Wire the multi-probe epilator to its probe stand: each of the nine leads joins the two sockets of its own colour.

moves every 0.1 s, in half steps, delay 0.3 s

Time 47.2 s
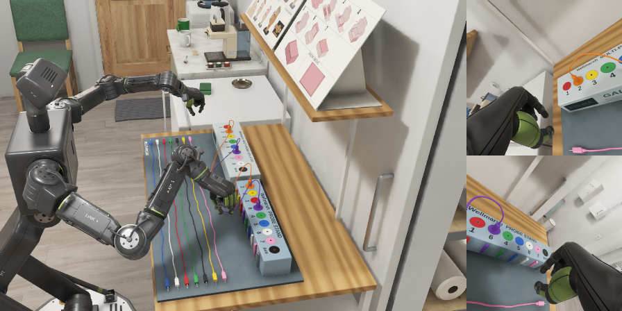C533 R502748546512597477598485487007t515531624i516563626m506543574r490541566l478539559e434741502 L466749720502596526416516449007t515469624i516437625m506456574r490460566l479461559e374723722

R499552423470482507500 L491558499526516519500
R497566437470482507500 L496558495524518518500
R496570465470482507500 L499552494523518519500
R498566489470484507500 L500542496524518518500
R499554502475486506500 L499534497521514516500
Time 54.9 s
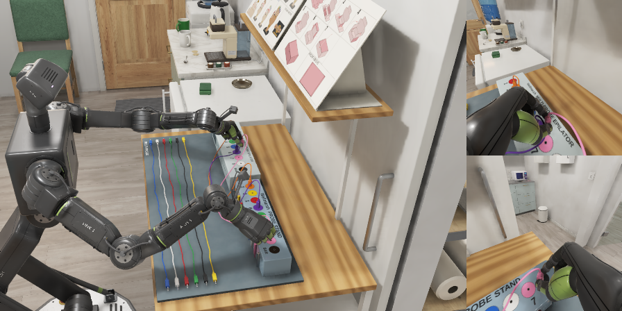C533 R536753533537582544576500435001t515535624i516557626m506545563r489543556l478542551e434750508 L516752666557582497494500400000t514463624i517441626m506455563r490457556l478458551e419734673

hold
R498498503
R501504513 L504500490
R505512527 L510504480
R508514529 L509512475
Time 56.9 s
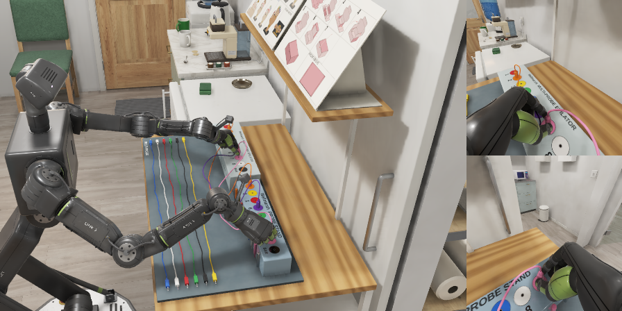C533 R538760540538582544576500435000t516537624i516558626m506545563r489543556l478542551e434753512 L513760662558582497494500400000t515463624i517441625m506455563r490457556l478458551e418740672

Lt503474489i505526488
Lt503473488i503527487
hold
hold
hold
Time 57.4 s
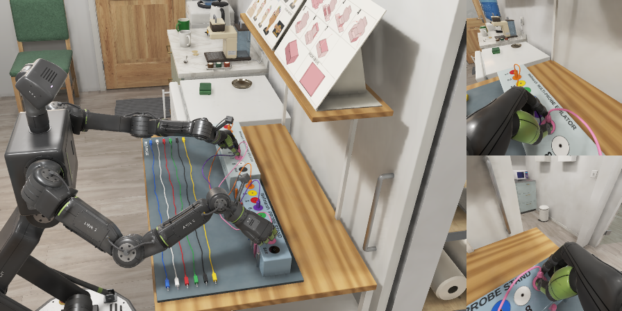C533 R538760540538582544576500435000t515537624i517557626m506545563r489543556l478542551e434753512 L513760662558582497494500400000t515462624i518442625m506455562r490457556l478458551e418741672

R498516503 L497518501
R497528505 L497530501
R495524504 L499530502
R498518503
Rt504525489i504471486 L501522503
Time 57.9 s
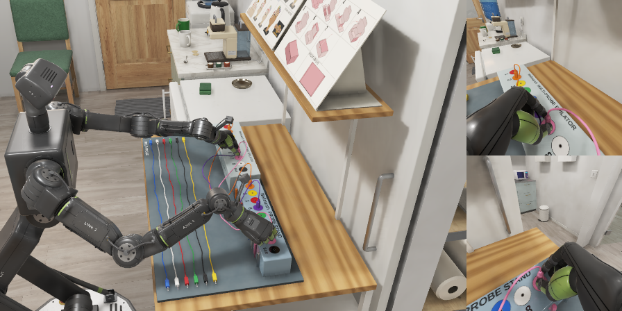C533 R538762540538582544576499435000t515537624i517558626m506545563r489543556l478542551e433754512 L513761662558581497494500400000t515462624i517442625m506455562r490457556l478458551e418742672

hold
Rt503520492i503478490 L501520503
R500508504t501507498i501492498 L501512503t502480492i503520491m500500502r500501502l500500501
R498502503t499499500i501501500 L501504503t500494498i500508497m500502506r500501503l500501503
R498500503t499497500i501503500 L501504503t500504500i499498500m500501508r500502508l501502507
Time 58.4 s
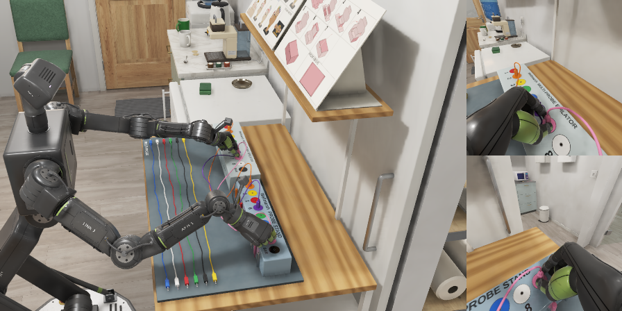C533 R538762540539581544576499435000t516538624i517558626m506545563r489543556l478542551e433754512 L513762662559581497494500400000t515462624i517442625m506455562r490457556l478458551e418742672

R498498503t499497500i501503500 L499502502t500505500i498497500r500501505
R498484503 L496490502t500504500i499498500m500500507
R496470502i500502500m500500501 L496474502i499499500m500500504r500500502l500500502e505480503
R496464502i499500499m500499505r500498503l500500503 L498466503i499500500m500500505
R496466502m500500506r500498507l501498505 L498468503t500500501r500500502
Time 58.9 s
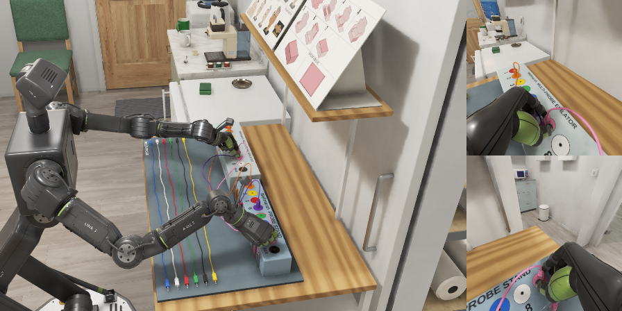C533 R538763540537582544576500435004t515534624i517561626m506545563r489543556l478542551e434754512 L513762662557582497494500400003t515466624i516440625m506456570r490459563l479461557e418742672

R496478502i499499499r501498506l501497506 L497480501
Ri499499500m500500502r500500502l500499503 L497492501t500499500m500500499r500501501
Rm500500502r500500502l500500502 Lr500501501
Rm500500502r500500502l500500502 Lm500500498
Rt500499501m500500502l501499503
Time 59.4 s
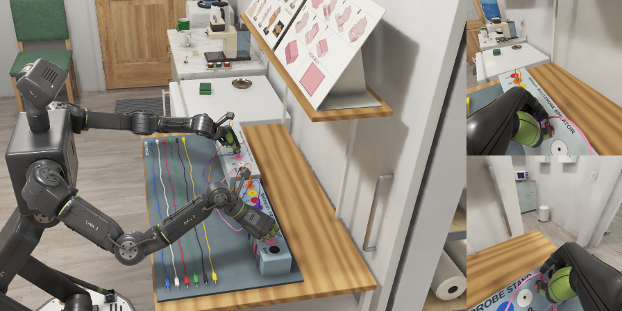C533 R538756541537582544576500435004t515534624i516562625m507545569r490540562l478540557e435751513 L513756662557582497494500400005t515468625i515439625m506457576r490459565l478461559e419737673

Rm500500502r500500502l501500501
Rt500504500i501494500m500499504r500500502l501500501 Lt500495500i501505500
Rt500506500
Ri501494500 Lt500495500i501505500
Rt500505500i501494500 Lt500495500i500505500
Rt500505500i500494499 Lt500497500i500505500
Rt500502499i500497499 Lt500496499i500504499
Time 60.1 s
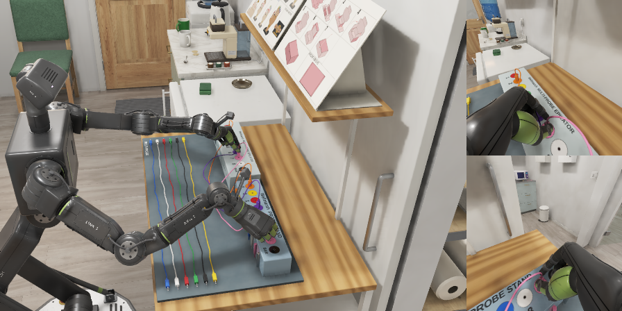C533 R538756541537582544576500435000t515537625i516557626m507543574r490540566l479539560e435751513 L513756662557582497494500400000t515463624i516443626m507457574r490460566l478461559e419737673

R499498502t500507498i501492498m500500498r500500499l500500499 Lt500493498i501508498m500500497r500499498l501500498
Rm500500497r500500497l500500497 Lt500492498r500500497
R499506502m500500497 L497506501m500500497r500500497l501500497
R496520502m500500497r500500497l500500497 L497522501t500492498i501508498m500500497r500500497
R498530503m500500497r500501498l500501498 L499532502t500491498m500500497l500500498
